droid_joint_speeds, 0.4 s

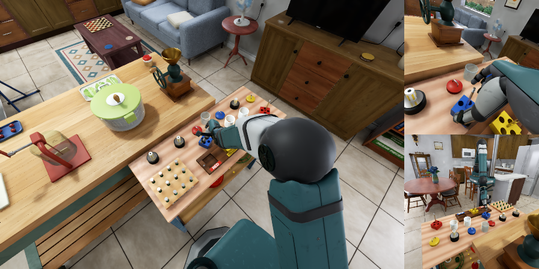R joints -65 42 109 -15 38, 288 569 109, -24 36 -90, 82 58 1, 48, tips 15 3 124, 15 90 126, 6 44 74. Torso joints 726. Base. Head 50 57. Camera -15 227 805, 35 42 -84, 77 -64 0

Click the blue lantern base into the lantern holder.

[0.02, 0.10, 0.21, -0.63, 0.57, 0.50, 0.000, 0.000, 0.000, 0.000, 0.000, 0.000, 0.000, 0.000, 0.000, 0.000, 0.000, 0.000, 0.000, 0.00, 0.00]
